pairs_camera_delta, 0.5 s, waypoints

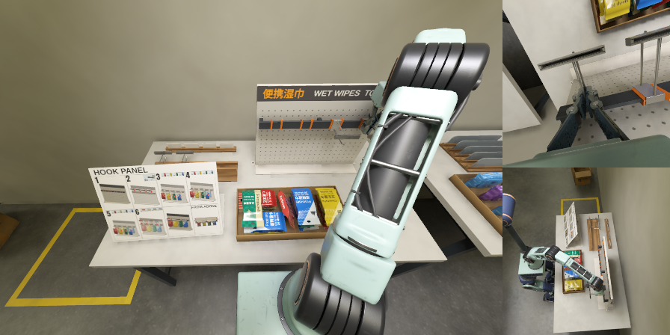R 462 -155 717, 0 56 83, -100 2 -1, 3. Base. Camera 716, 0 -66 -75

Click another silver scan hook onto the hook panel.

position x=+0 y=+19 z=+20 grip=-3 | base forward=+0 left=+0 turn_left=+0.0
